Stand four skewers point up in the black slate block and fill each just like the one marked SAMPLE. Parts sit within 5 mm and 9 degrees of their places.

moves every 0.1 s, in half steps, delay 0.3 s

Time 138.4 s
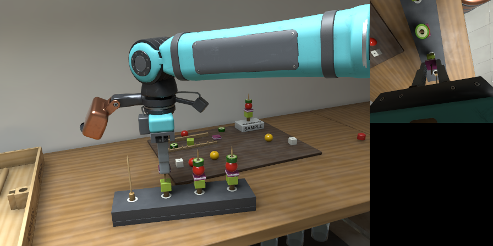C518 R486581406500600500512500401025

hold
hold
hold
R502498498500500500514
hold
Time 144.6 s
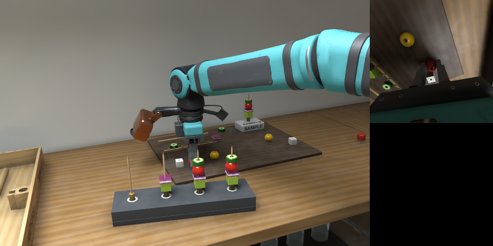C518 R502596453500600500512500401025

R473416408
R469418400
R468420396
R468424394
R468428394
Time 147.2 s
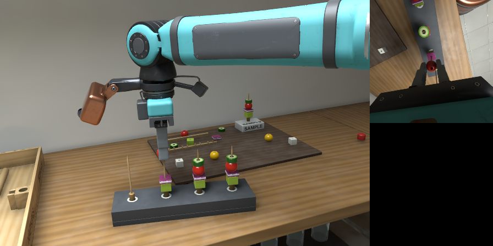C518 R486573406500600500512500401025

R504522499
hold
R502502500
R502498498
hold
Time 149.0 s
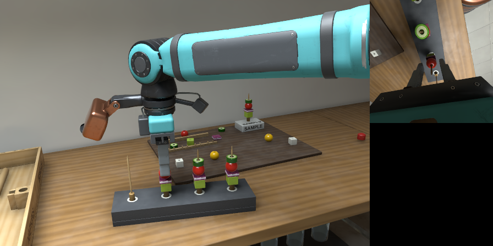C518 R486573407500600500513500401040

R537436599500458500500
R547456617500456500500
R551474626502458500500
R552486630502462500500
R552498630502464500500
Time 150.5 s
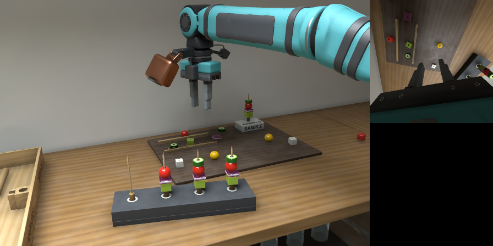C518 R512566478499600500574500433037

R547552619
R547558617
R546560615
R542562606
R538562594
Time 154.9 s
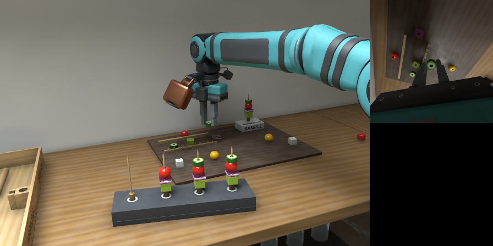C518 R513580479500600501578500438024

R453460365
R453462365
R453464365
R451466365
R451466365
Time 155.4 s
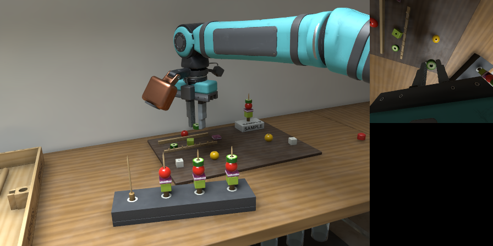C518 R504573454500600501578500438024

R451470365
R455474373
R461480381
R467484399
R473488418
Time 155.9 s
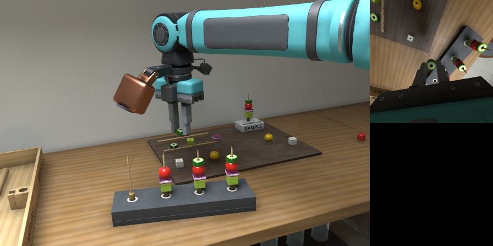C518 R492566424500600501578500438024

R479492439
R487494456
R493496475
hold
hold
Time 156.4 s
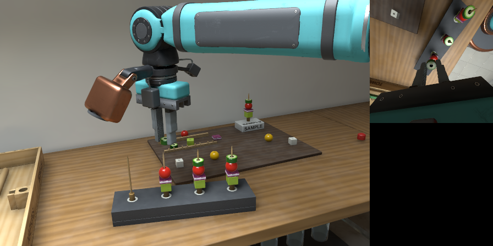C518 R487564408500600500578500438024

hold
R504506497
R504514497
R504522497
R502524498
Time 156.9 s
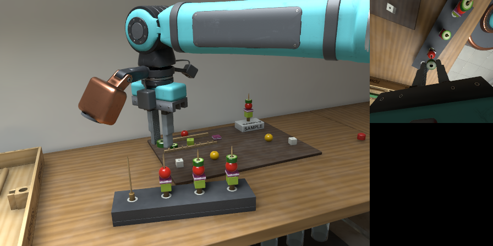C518 R486564406500600500578500438024

R502528498
R502530498
R502534498
R502536498
R502532498
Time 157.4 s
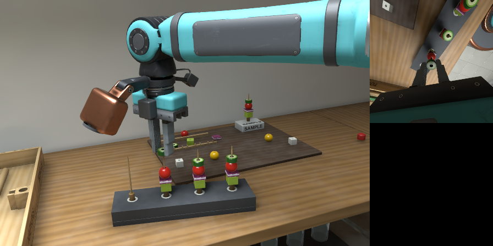C518 R486571406500600500578500438024

R502522498
hold
hold
hold
hold
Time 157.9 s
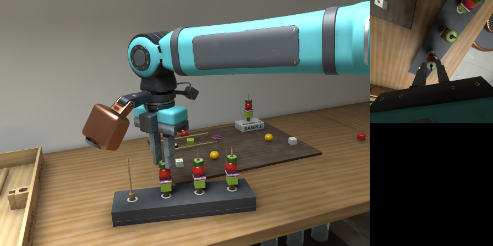C518 R486577406500600500578500438024

R504498499500500500514
hold
hold
R502496498
hold
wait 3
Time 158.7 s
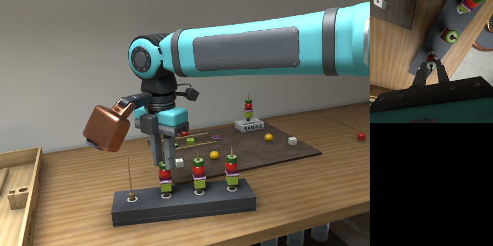C518 R486577406500600500578500438038

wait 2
R508486511500496500500
R516476525500492500500
R531480559500484500500
R541492588500476500500
R548504615500472500500
R549512629500472500500
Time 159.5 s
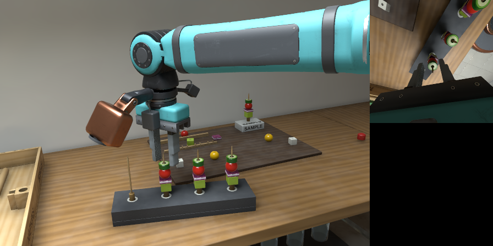C518 R488574410500600500581500441038

R546516633502472500500
R541518639502472500497
R535518640502472500500
R529520641502474500500
R526522642502474500500
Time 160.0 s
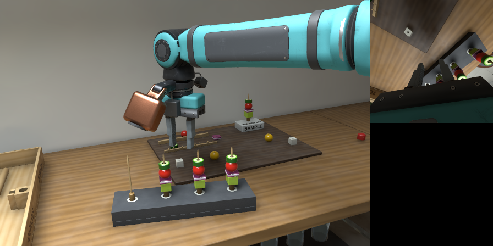C518 R497577436499600499591500459035

R519524641502474500500
R515526642502472500500
R509530639502472500500
R505532632502474500500
R500534618502476500500
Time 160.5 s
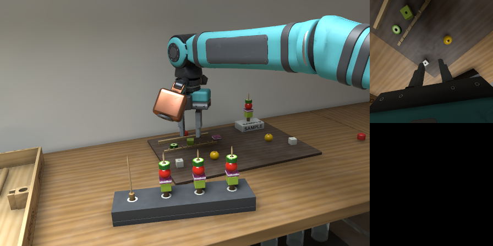C518 R501582466499600499597500477035

R498534598502478500500
R495534575502480500500
R496530550
R498524529
R499514513500498500500
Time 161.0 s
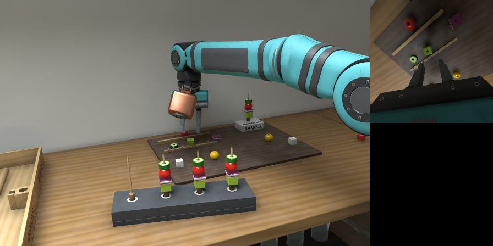C518 R501590491500600500600500496035

R501506504500498500500
hold
hold
hold
R502506498
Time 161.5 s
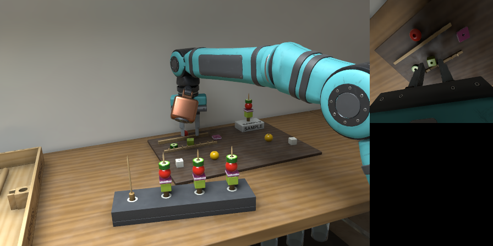C518 R501593494500600500600500498035

R502516498
R502522498
R502524498
R502518498
R502510498
R502504500
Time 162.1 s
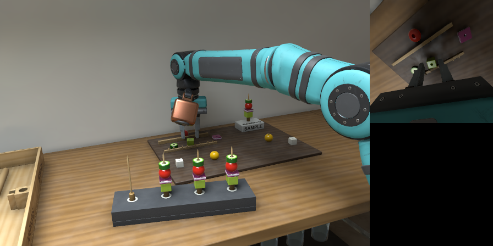C518 R501596494500600500600500498035

hold
R502500500500500500484
R502498498
hold
hold
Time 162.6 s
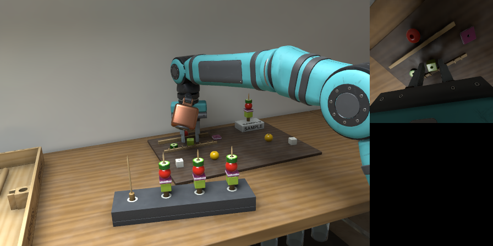C518 R501599494500600500600500498035

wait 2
R501474496
R498450488
R488426464
R479416437500498500500
R469418408500494500500
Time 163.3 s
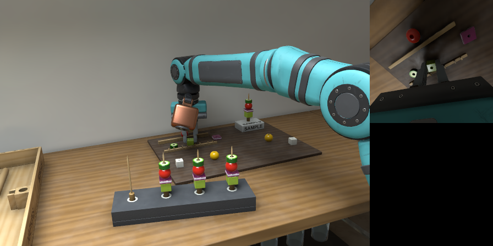C518 R501597494500600499600500498022

R463424391
R459434380500492500500
R458442376
R455448373500492500500
R455450371
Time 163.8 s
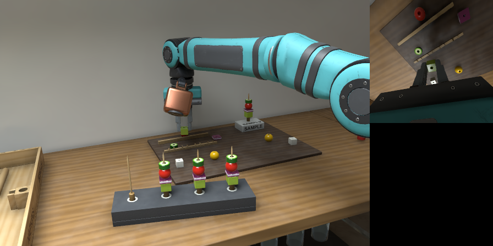C518 R494580476500600500600500501022

R454454369500492500500
R454456369
R454460369498492502500
R452462369498494502500
R452466367498494500500
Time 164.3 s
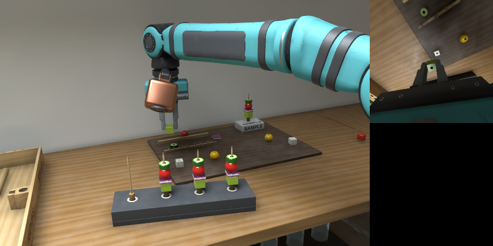C518 R484571449501600500600499506022

R452468367500494500500
R455472374
R459476384498496500500
R467482401498496500500
R473488418
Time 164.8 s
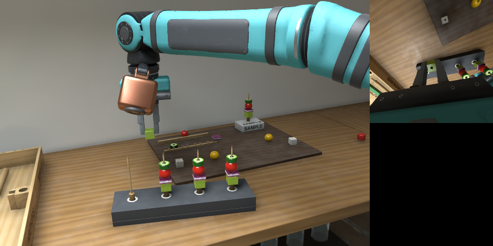C518 R474565425501600501599499510022

R479492439
R487494458
R493496475
hold
hold
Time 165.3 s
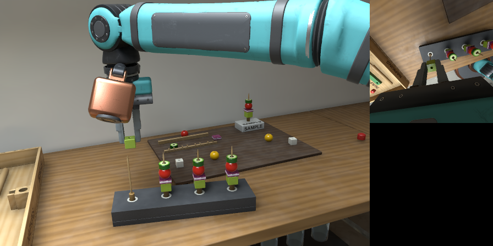C518 R468562407501600500599499512022

hold
R504506497
R504514499
R502520500
R502524500
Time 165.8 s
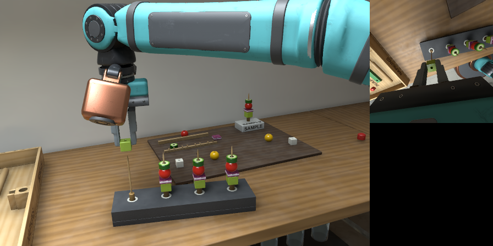C518 R467563405500600500599500512022

R502528498
R502534498
R502548498
R502560498
R504568497
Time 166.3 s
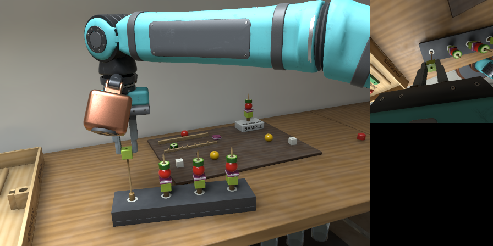C518 R467568405500600500599500512022

R504570497
R504564497
R502552498
R502538498
R502524498
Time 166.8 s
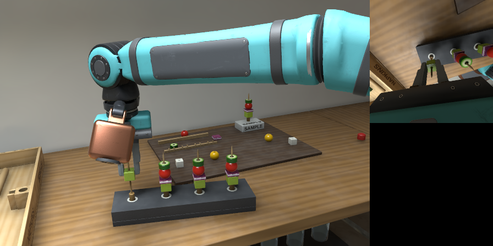C518 R467584405501600500599499512022

R502512500
hold
hold
hold
hold
